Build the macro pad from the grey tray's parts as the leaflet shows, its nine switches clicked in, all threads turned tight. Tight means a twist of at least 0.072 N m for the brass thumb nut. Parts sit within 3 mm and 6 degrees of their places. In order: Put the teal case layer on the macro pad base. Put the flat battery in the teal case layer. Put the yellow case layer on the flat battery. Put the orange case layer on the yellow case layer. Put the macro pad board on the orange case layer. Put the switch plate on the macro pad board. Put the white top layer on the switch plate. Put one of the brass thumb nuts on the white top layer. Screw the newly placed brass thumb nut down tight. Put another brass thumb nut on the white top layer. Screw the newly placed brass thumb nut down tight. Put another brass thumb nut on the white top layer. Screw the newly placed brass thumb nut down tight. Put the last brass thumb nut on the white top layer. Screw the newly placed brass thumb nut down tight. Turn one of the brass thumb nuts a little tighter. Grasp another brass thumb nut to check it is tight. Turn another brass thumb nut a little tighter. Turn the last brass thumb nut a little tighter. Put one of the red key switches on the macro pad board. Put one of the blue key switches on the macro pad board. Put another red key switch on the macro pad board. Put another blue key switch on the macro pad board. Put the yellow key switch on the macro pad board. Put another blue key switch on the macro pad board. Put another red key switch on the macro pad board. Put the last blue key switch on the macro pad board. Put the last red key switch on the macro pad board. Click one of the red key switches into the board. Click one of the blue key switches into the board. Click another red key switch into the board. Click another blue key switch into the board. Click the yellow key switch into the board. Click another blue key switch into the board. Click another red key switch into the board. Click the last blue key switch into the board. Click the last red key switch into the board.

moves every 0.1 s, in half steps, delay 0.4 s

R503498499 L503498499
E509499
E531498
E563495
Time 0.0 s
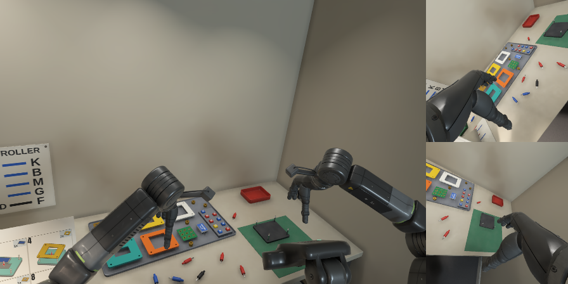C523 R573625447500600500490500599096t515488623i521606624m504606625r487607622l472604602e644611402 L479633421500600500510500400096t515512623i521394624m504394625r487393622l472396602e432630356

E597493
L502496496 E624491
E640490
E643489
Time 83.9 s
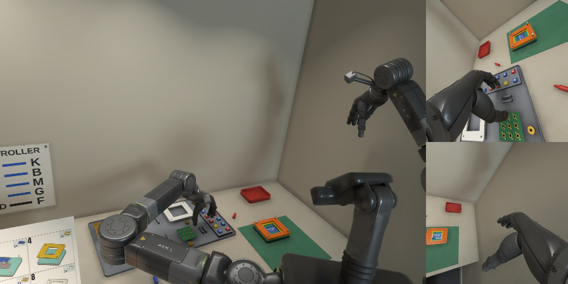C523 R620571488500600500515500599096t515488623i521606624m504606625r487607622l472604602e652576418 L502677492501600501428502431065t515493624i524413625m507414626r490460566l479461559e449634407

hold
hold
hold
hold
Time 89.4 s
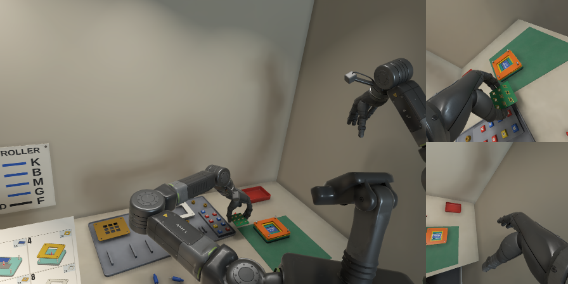C523 R620571488500600500515500599096t515488623i521606624m504606625r487607622l472604602e652576418 L541675498501600501411502454055t515489625i524419625m507419625r490459559l478459554e464627432

L570518509501502498500e552502535
L546518506
L522514503
hold
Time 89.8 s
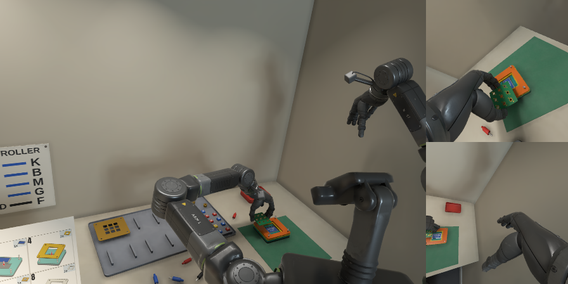C523 R620571488500600500515500599096t515488623i521606624m504606625r487607622l472604602e652576418 L563675502501600500410501456055t515489625i524419625m507419625r490459559l478459554e478624445

hold
L501496496
hold
hold
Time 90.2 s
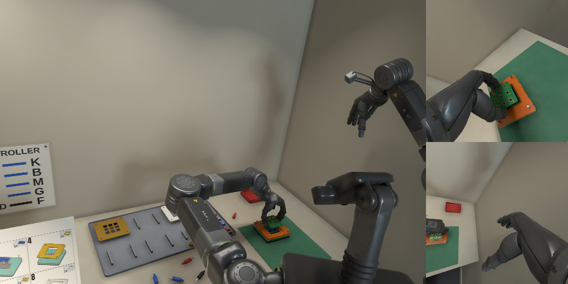C523 R620571488500600500515500599096t515488623i521606624m504606625r487607622l472604602e652576418 L573679503502600500410502457055t515489625i524419625m507419625r490459559l478459554e486624450

hold
hold
hold
L501498498505500504500
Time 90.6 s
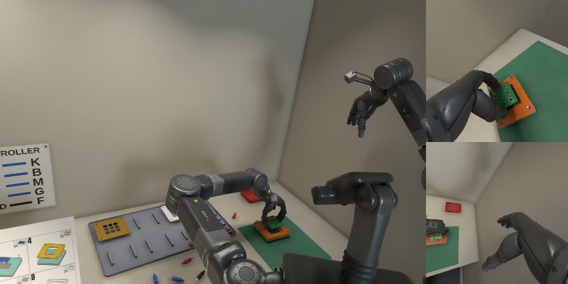C523 R620571488500600500515500599096t515488623i521606624m504606625r487607622l472604602e652576418 L574679503502600500410502457055t515489625i524419625m507419625r490459559l478459554e486624450

L503500497511500505500
L504500495518500510500
L504502493524500511500
L504504493527500513500
L504506493525500514500
L504504493523500513500
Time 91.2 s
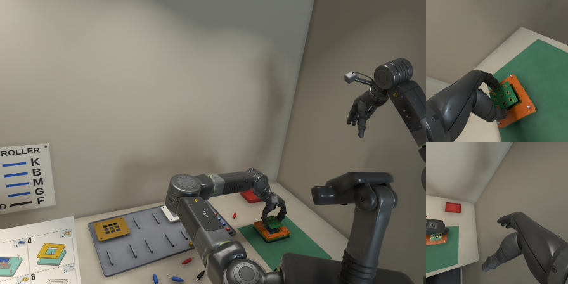C523 R620571488500600500515500599096t515488623i521606624m504606625r487607622l472604602e652576418 L574680503500600504410502457055t515489625i524419625m507419625r490459559l478459554e486624450

L504504493522500511500
L504508495515500507500
L501510496507500504500e505500504
L501510496e504496501
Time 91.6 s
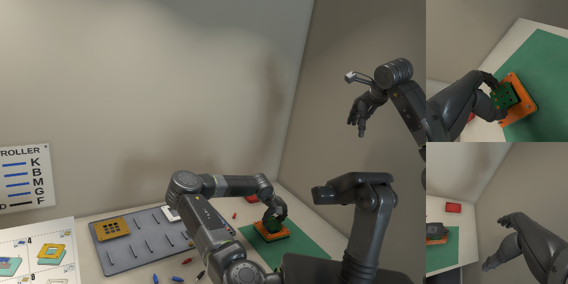C523 R620571488500600500515500599096t515488623i521606624m504606625r487607622l472604602e652576418 L574681503492598520410501457055t515489625i524419625m507419625r490459559l478459554e487620450

L502504494e504496501
Le504498501
L502502494
hold
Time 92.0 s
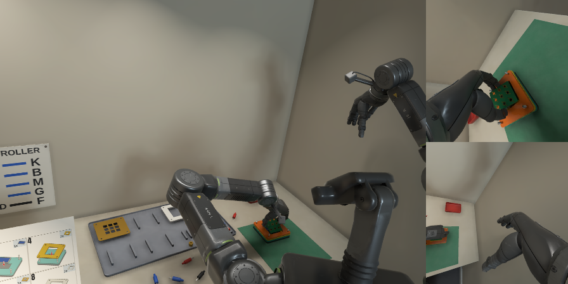C523 R620571488500600500515500599096t515488623i521606624m504606625r487607622l472604602e652576418 L574682503486594530410501457055t515489625i524419625m507419625r490459559l478459554e488619450

hold
hold
Lt500497500i500501500m500501500
Lt500499500i501500500m500501500
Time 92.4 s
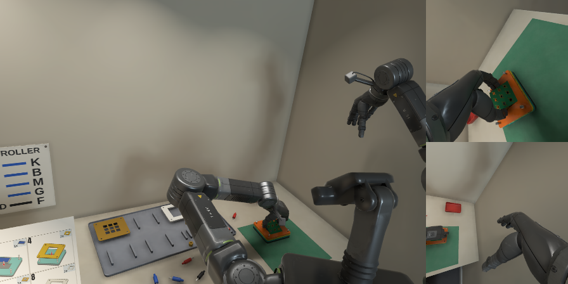C523 R620571488500600500515500599096t515488623i521606624m504606625r487607622l472604602e652576418 L574683502486594530410501457055t515489625i523419625m507419625r490459559l478459554e488619450

Lt500501500i500499500m500499500
Lt500502500i500498500m500498500
Lt500502500i500497500m500497500
Lt500503500i500496500m500497500
Li500495500m500497500
Lt500501500i500495500
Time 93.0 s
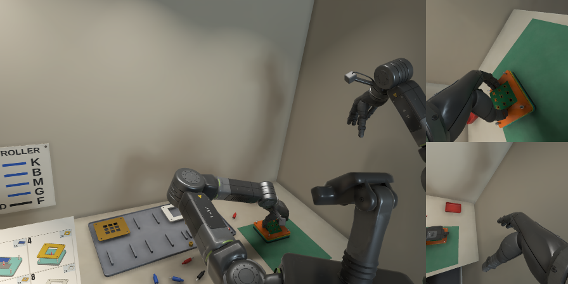C523 R620571488500600500515500599096t515488623i521606624m504606625r487607622l472604602e652576418 L574683502486594530410501457057t515490625i523419625m507418625r490459559l478459554e488619450

hold
hold
L501496498
L501492498
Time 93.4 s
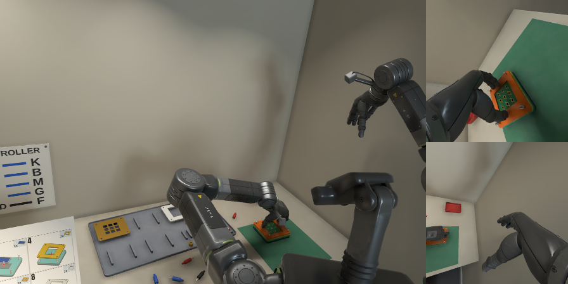C523 R620571488500600500515500599096t515488623i521606624m504606625r487607622l472604602e652576418 L574683502486594530410501457063t515493625i523415625m507415625r490459559l478459554e488619450

L501486498498500499500
L501476498493500496500m500499500r500500502l500500502
L499468502481500492500i500501500l500500503
L498462506465500485500
L498462506460500481500r500500502
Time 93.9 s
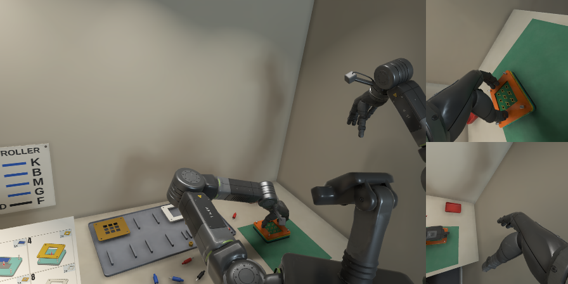C523 R620571488500600500515500599096t515488623i521606624m504606625r487607622l472604602e652576418 L574683502486594530410501457065t515493625i523412625m507414625r490459559l478459554e488619450

L499468502464502482500l500500502
L500478500476502489500r500500502
L501488498489500495500r500500502
Lr500500502l501501501
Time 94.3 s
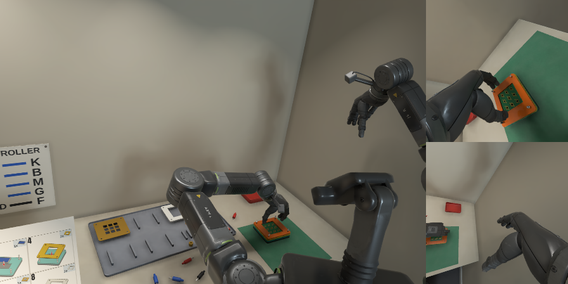C523 R620571488500600500515500599096t515488623i521606624m504606625r487607622l472604602e652576418 L574677503493599514410500457065t515493625i523413625m507413625r490459561l478459556e487618450

Lr500500502
hold
Lr500501501l500501501
hold
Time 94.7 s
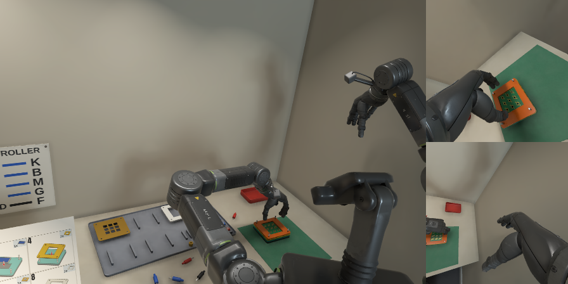C523 R620571488500600500515500599096t515488623i521606624m504606625r487607622l472604602e652576418 L574674503500600500410500457065t515493625i523413625m507413625r490459564l478460558e487621450

L501500498
hold
hold
hold
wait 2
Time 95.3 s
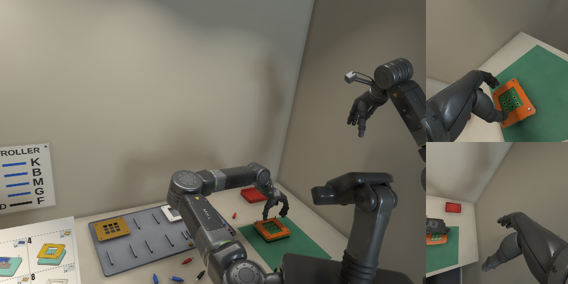C523 R620571488500600500515500599096t515488623i521606624m504606625r487607622l472604602e652576418 L574674502500600500410500457065t515493625i523413625m507413625r490460566l478461560e487621450

hold
Lt500501500i500499500m499501500
Lt500505500i498494501m499512496
Lt500512500i495488500m498534479
Lt500516499i493485499m499539461
Lt500514498i494488498m501527460
Lt501508498
Lm501503490
Lm500501494
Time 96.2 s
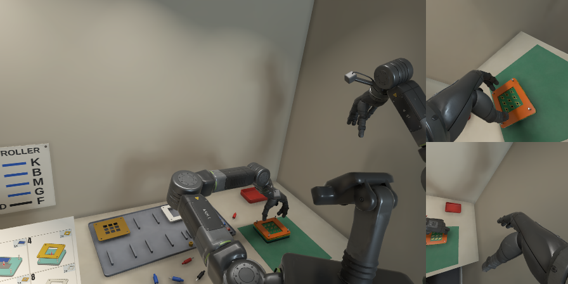C523 R620571488500600500515500599096t515488623i521606624m504606625r487607622l472604602e652576418 L574674502500600500410500457065t514498625i521406626m505430619r490460566l478461560e487621450

Lm500500495
L495498496500498500500t500490501i500504501
L480498496500494500500t500485501i500510501
L456498493500486500500t500485499i500512501
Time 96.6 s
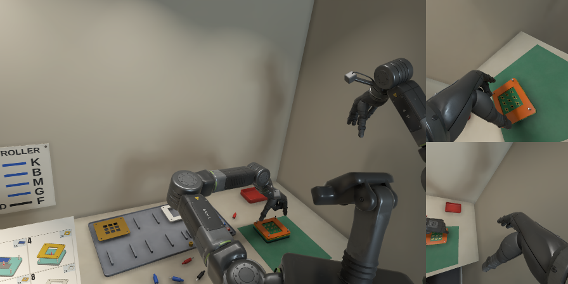C523 R620571488500600500515500599096t515488623i521606624m504606625r487607622l472604602e652576418 L574674502500600500410500457071t515512623i515396624m506457579r490460566l478461560e487621450

L426496490500476500500t500488492i500509499e445494462
L399496488500470500500t501487484i500509491e430492447
L385498485500466500500t500490485i500510484e423500437
L381498484500464500500t501490490i501510484e425504431
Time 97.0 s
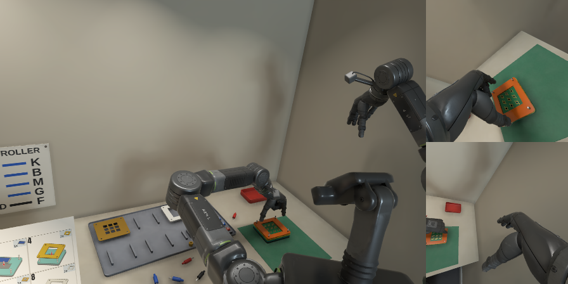C523 R620571488500600500515500599096t515488623i521606624m504606625r487607622l472604602e652576418 L573674502500600500410500456059t515503624i515402626m506457574r490460566l478461560e486621449

L379500484499462502500t501489496i501509490
L381498486499462502500i502510497
L381498486499462502500t500496499i501507499
L381496486500462500500t499500500i501505500
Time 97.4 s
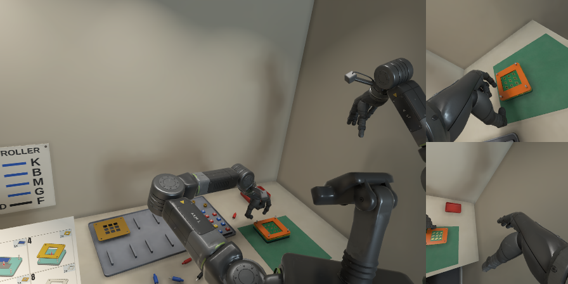C523 R620571488500600500515500599096t515488623i521606624m504606625r487607622l472604602e652576418 L555674500501600500420501440034t516486610i515418617m506457574r490460566l478461560e473620439

L379496484500462500500t500501500i500504500
L381498484499462502500
L381498484499462502500t501497500
L383498487499464502500t500499500
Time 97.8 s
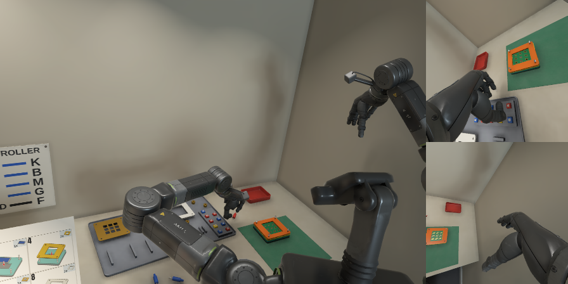C523 R620571488500600500515500599096t515488623i521606624m504606625r487607622l472604602e652576418 L530674498500600500438501421018t517476606i517429608m506457574r490460566l478461560e459624424

L379496486500462500500t500497499i501504498m500500498r500500498l501499498
L379496486500462500500t500498500i500501500m500499500r500500501l501500500
L379498486499462502500i500502500m500500499r500499500
L381498486499464502500i499498501m500500501r500500501l500500501
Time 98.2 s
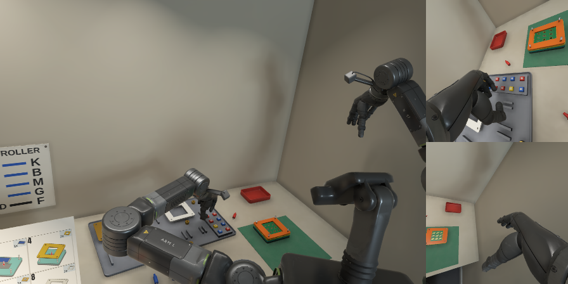C523 R620571488500600500515500599096t515488623i521606624m504606625r487607622l472604602e652576418 L506674495500600500461500408017t517476606i517433608m506457574r490460566l478461560e450630409

L381498484499462502500i500499500
L381496484500462500500e497522463
L381498484500462500500e499522475
L381496486500462500500e500518481
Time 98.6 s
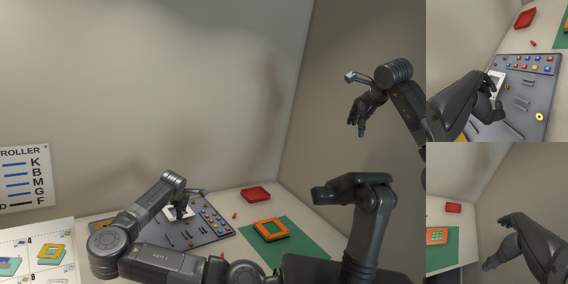C523 R620571488500600500515500599096t515488623i521606624m504606625r487607622l472604602e652576418 L482674492501600500486501401013t517473606i518435608m506456573r490460566l479461559e447636397

L381496486499462502500e500510485
L385500485499464502500e501506490
L391510485499466502500e500504494
L404522487501470503500
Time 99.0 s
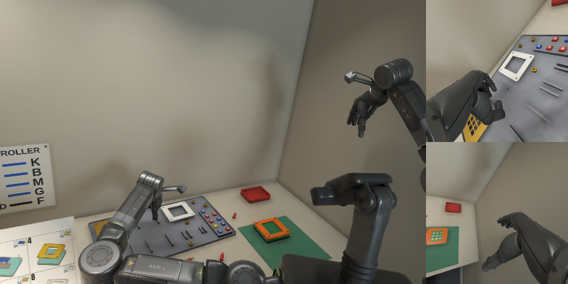C523 R620571488500600500515500599096t515488623i521606624m504606625r487607622l472604602e652577418 L458674489501600500512500401013t517473606i518434608m506457574r490460566l479461560e446640389

L421542490499476502500
L442548492499482502500
L462540495502488501500
L480526496502492501500
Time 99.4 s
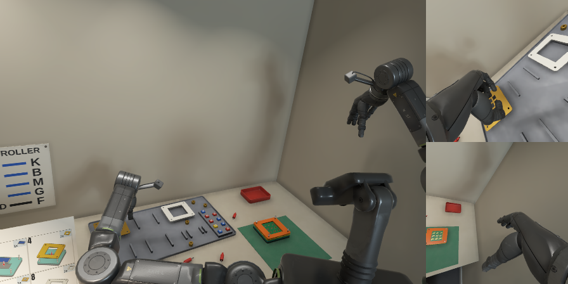C523 R620571488500600500515500599096t515488623i521606624m504606625r487607622l472604602e652577418 L435675487501600500536500407013t517473606i518434608m506457574r490460566l479461560e445642387

L493510496
hold
hold
hold
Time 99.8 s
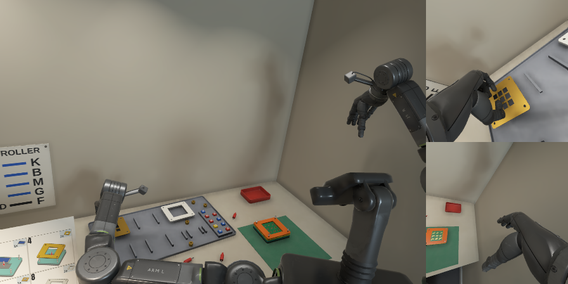C523 R620571488500600500515500599096t515488623i521606624m504606625r487607622l472604602e652577418 L422684486500600500549500413013t517473606i518434608m506457574r490460566l479461560e445642387

hold
hold
L503496499
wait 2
L503496497
hold
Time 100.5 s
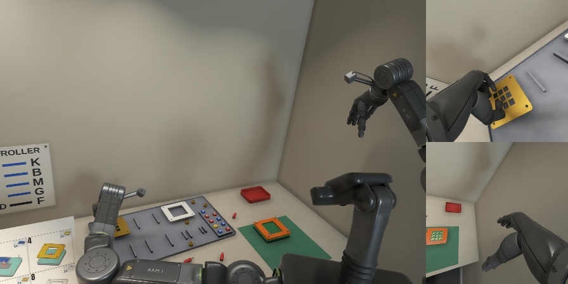C523 R620571488500600500515500599096t515488623i521606624m504606625r487607622l472604602e652577418 L420686485500600500550500413013t517473606i518434608m506457574r490460566l479461560e445642386

hold
L501496498
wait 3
L503506499
L503514499
L501524496
L501526498
L501522498
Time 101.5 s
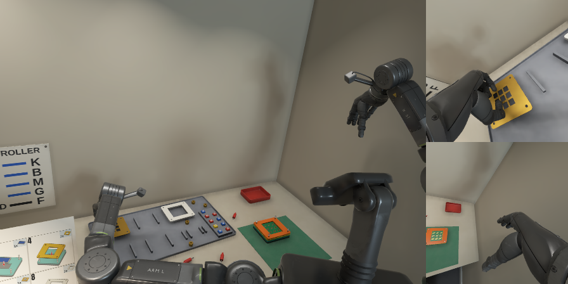C523 R620571488500600500515500599096t515488623i521606624m504606625r487607622l472604602e652577418 L421686485500600500550500413013t517473606i518434608m506457574r490460566l479461560e445642386

L503514499
hold
L503500497499500502500
hold
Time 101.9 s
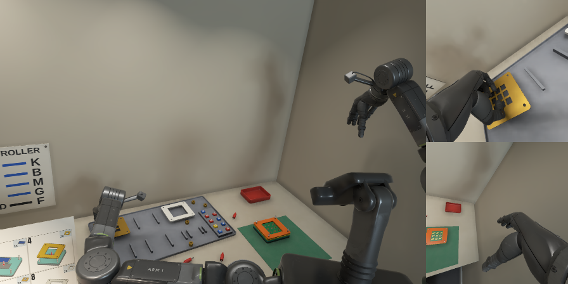C523 R620571488500600500515500599096t515488623i521606624m504606625r487607622l472604602e652577418 L421690485500600500550500413013t517473606i518434608m506457574r490460566l479461560e445642386

hold
Lt500498501i500502501
Lt500495500i500504500
Li500504500
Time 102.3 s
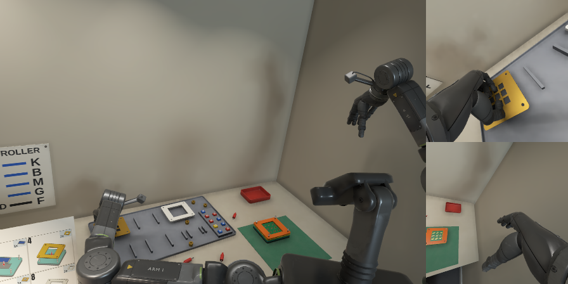C523 R620571488500600500515500599096t515488623i521606624m504606625r487607622l472604602e652577418 L421692485500600500550500413013t517473606i518434607m506457574r490460566l479461560e445642386

L501500498t500501500i500505500
Lt501499499i501503499
Lt501494497i501507497m500500498r500499498l500500498
Lt501488495i502510494m500500497r500500497
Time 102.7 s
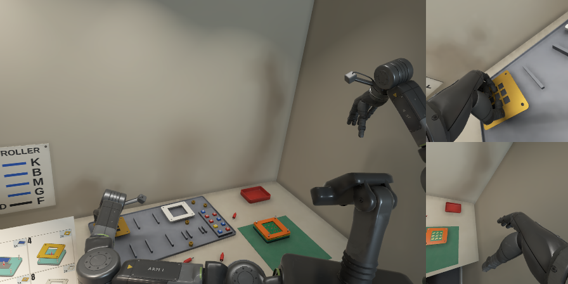C523 R620571488500600500515500599096t515488623i521606624m504606625r487607622l472604602e652577418 L421692485500600500550500413010t517471607i518436608m506457574r490460566l479461560e445642386

Lt501487495i502511494m500500497l501500497
Lt501486494i502513494m500500497r500500497
Lm500500497r500500497l501499497
Lm500500497r500500497
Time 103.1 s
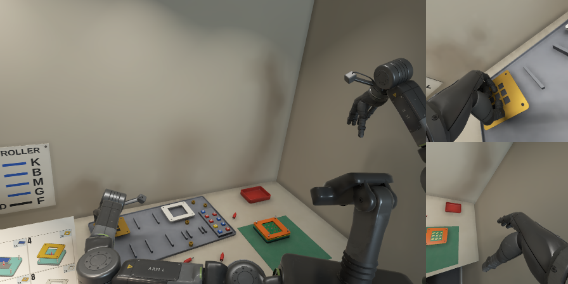C523 R620571488500600500515500599096t515488623i521606624m504606625r487607622l472604602e652577418 L421692485500600500550500413010t517471606i518437608m506457573r490459565l479461559e445642386

hold
Lm500500497r500500497l500500498
hold
L501498498m500500497l500500498
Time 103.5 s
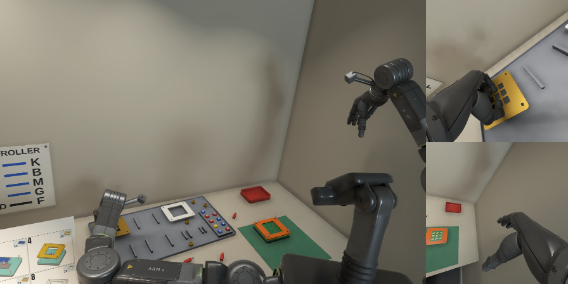C523 R620571488500600500515500599096t515488623i521606624m504606625r487607622l472604602e652577418 L421692485500600500550500413009t517471607i518437608m506456569r490460561l479460555e445642386

L501494498m500499497r499499498l500499498
L501488498
L501478498
L507466498m500499499r500498499l500499499
L515454498
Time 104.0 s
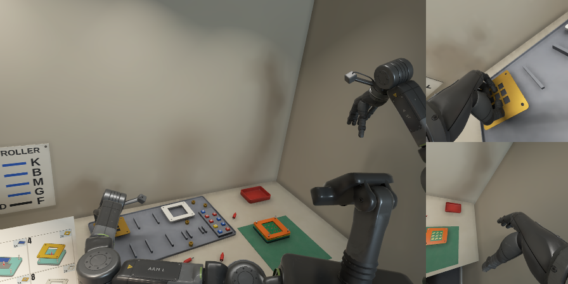C523 R620571488500600500515500599096t515488623i521606624m504606625r487607622l472604602e652577418 L421692485500600500550500413009t517471607i518437608m506456565r491460558l479460553e445642386

L535442500
L556432503
L580440506
L598458509500502500500
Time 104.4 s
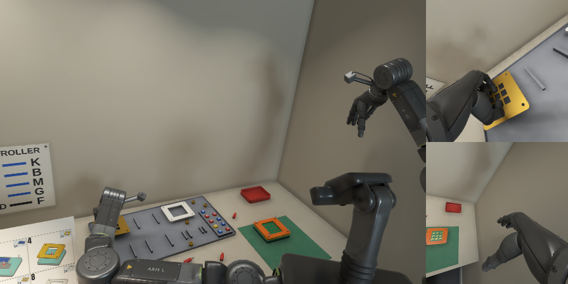C523 R620571488500600500515500599096t515488623i521606624m504606625r487607622l472604602e652577418 L421689485500600500550500413010t517471607i518437608m506455563r490459556l478459551e445642386

L614478510
L620490510
L622494511501502498500
L624496511
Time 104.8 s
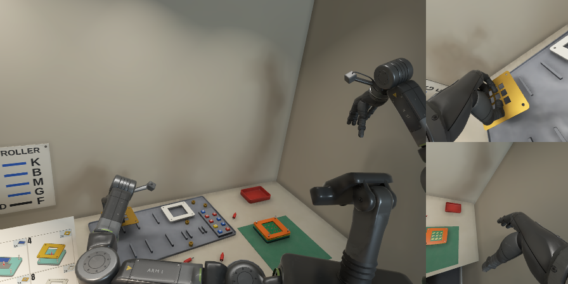C523 R620571488500600500515500599096t515488623i521606624m504606625r487607622l472604602e652577418 L430678486499600500550501414010t517471607i518437608m506455562r490457556l478458551e445641387

L625496509
L625498509498502499500
Re497500501 L625496509498504499500e516466564
L622496511e522460570
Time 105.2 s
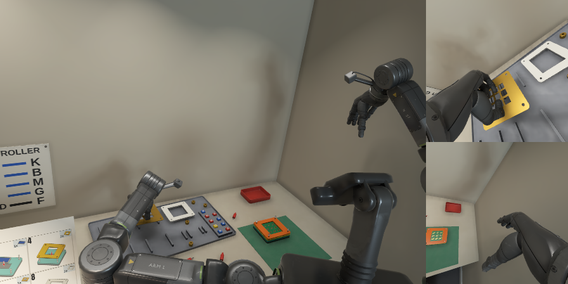C523 R620571488500600500515500599096t515488623i521606624m504606625r487607622l472604602e652577418 L453675489499600500549501413010t517471607i518437608m506455562r490457556l478458551e446638391

L620494510e529456574
L625498509500502500500e535460582
L624496511e545460585
L622496511501502498500e553462585
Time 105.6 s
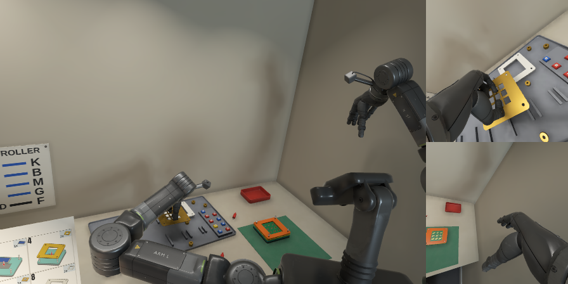C523 R620571488500600500515500599096t515488623i521606624m504606625r487607622l472604602e652577418 L478676491500600500548500412010t517471607i518437608m506455562r490457556l478458551e448634402

L625498509501502498500e563462587
L623498509e572468587
L622496511500502500500e579470583
L622496511500504500500e587474577
